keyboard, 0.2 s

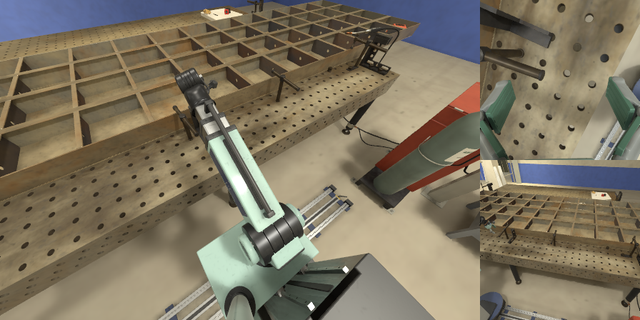R -159 481 603, 2 90 43, 81 23 -53, 96. Base. Camera 823, 0 81 58, 100 0 0

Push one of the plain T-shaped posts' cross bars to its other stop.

> x36
